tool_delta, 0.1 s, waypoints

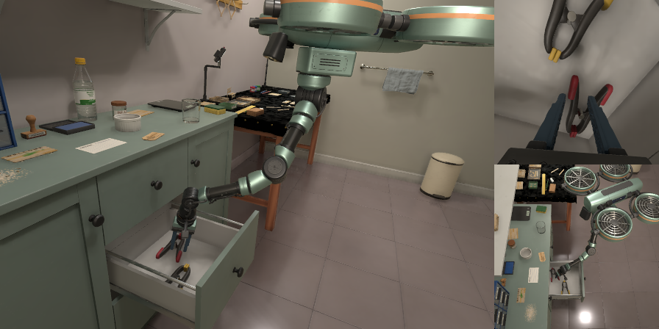R -200 724 881, -20 97 13, -98 -19 -9, 38. Camera 776, 3 38 92, 100 -8 0

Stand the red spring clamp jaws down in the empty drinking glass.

R502499511499498499500
